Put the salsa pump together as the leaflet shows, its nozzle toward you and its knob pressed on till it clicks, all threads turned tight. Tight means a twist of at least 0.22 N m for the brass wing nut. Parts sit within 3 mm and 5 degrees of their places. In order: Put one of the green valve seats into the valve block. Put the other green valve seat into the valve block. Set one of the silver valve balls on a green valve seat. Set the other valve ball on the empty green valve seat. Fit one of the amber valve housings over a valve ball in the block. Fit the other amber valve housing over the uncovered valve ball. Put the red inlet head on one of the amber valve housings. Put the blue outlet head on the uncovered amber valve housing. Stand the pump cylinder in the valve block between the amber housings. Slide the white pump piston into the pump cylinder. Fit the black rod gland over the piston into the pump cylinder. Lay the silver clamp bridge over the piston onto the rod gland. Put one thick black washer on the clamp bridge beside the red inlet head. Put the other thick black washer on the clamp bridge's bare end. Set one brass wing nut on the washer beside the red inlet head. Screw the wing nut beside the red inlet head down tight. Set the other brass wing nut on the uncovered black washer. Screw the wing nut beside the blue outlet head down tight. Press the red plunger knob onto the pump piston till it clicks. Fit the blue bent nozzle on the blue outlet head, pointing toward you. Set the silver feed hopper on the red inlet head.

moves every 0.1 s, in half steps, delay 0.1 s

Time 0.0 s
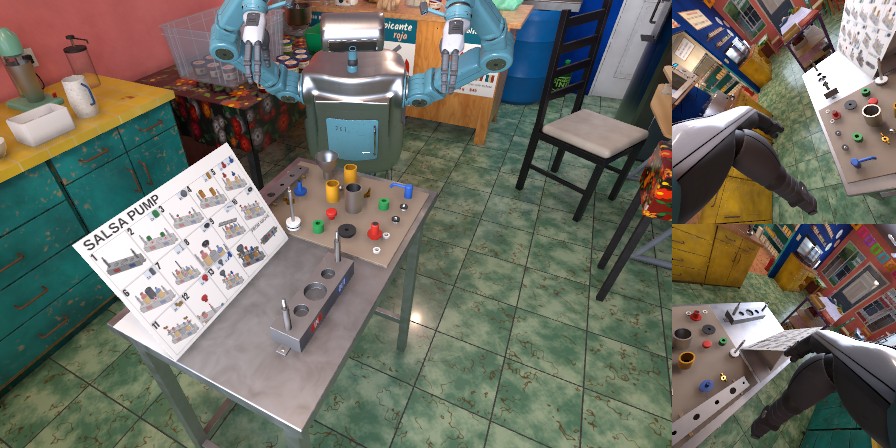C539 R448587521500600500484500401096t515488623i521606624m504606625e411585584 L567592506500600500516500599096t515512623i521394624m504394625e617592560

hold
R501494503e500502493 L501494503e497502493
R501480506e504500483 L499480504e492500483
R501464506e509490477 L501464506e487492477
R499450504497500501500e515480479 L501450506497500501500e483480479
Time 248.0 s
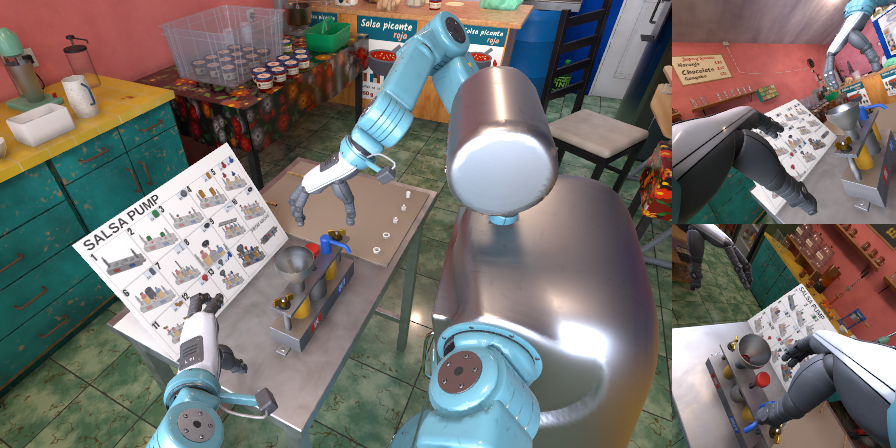C539 R494617403500600501400500506079t515500625i521594625m504593626e554561469 L451631345509577564540556427096t515512623i521394624m504394625e500613240

R584490572e580552574 L505488482
R575492564e574554562 L503494488
R565494554 L501498496
R545496538
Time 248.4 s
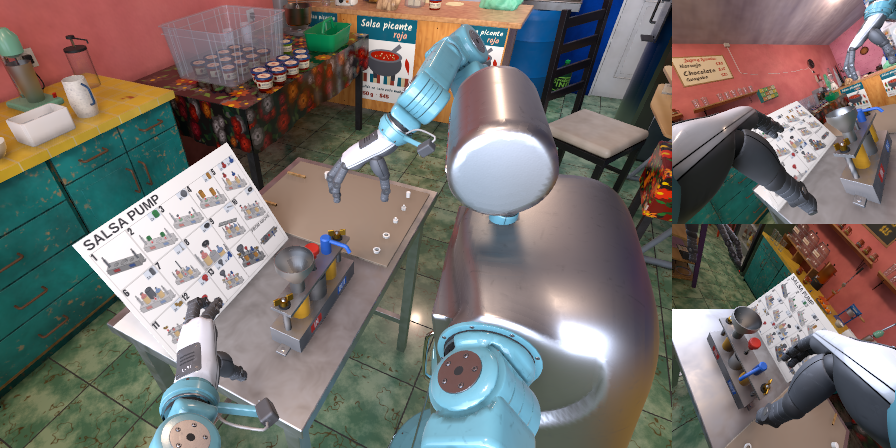C539 R511615417500600500400500506079t515500625i521594625m504593626e571572482 L452629341509577564540556427096t515512623i521394624m504394625e502610239

R527498524
R512500511 L500500500
hold
hold
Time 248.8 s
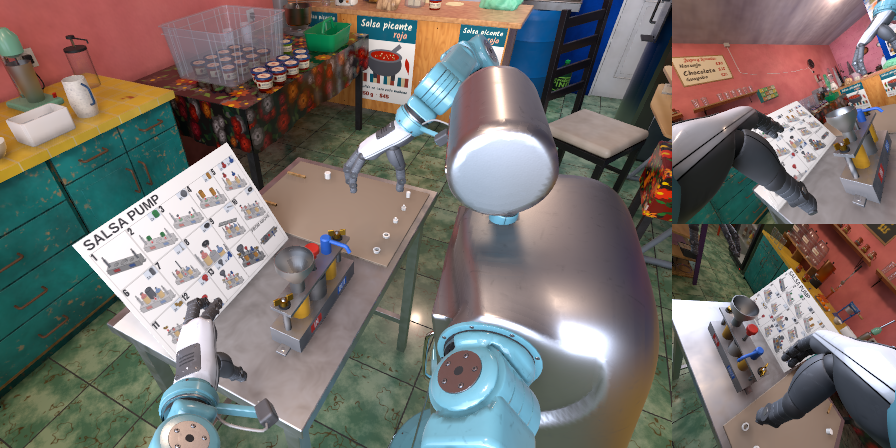C539 R516615421500600500400500506079t515500625i521594625m504593626e575575485 L452629341509577564540556427096t515512623i521394624m504394625e502610239

hold
hold
hold
hold
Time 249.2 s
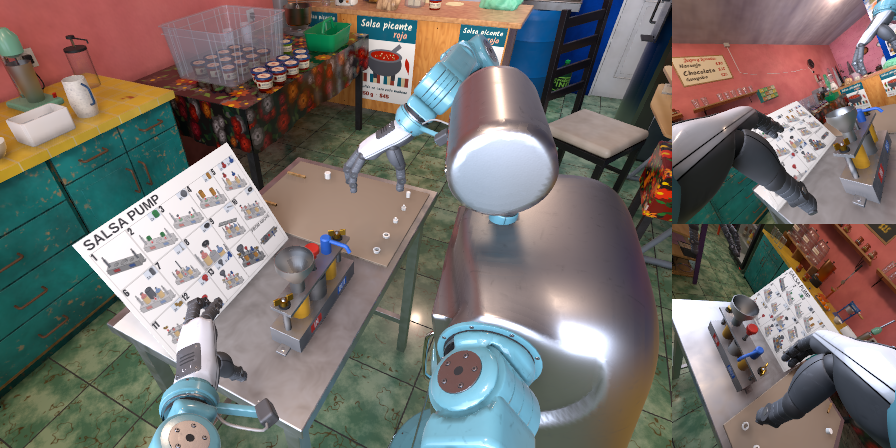C539 R516615421500600500400500506079t515500625i521594625m504593626e575575485 L452629341509577564540556427096t515512623i521394624m504394625e502610239

hold
hold
hold
hold
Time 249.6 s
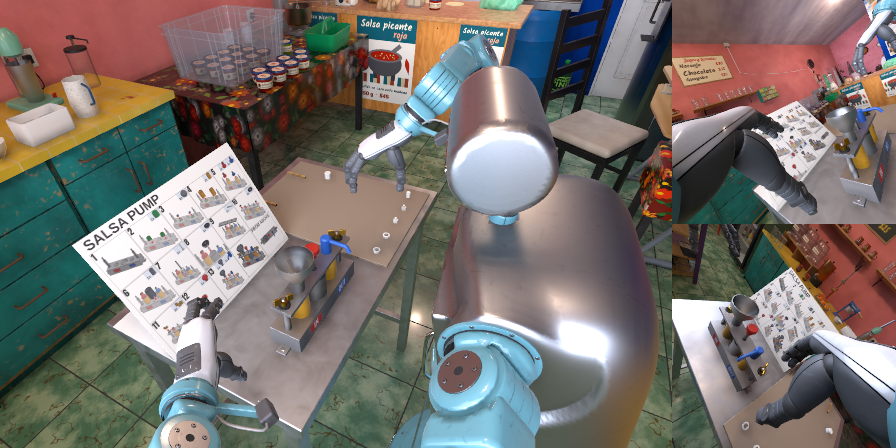C539 R516615421500600500400500506079t515500625i521594625m504593626e575575485 L452629341509577564540556427096t515512623i521394624m504394625e502610239

done
